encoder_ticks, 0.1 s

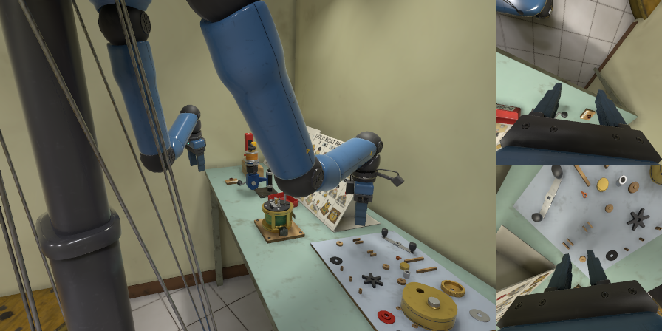R joints -7 23 73 0 -97 -117, 573 -153 110, 0 0 -100, -83 -56 0, 31. L joints 43 7 105 0 -104 -45, 389 504 163, 11 10 -99, 2 99 10, 64. Torso joints 787. Base. Camera -166 -581 527, 58 76 -30, 79 -61 -3
1966,2313,2883,2049,946,720,31,2537,2132,3245,2048,862,1541,64,787,0,0,2048

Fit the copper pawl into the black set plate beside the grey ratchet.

2028,2331,2824,2048,992,698,31,2537,2132,3245,2047,862,1541,64,787,0,0,2048
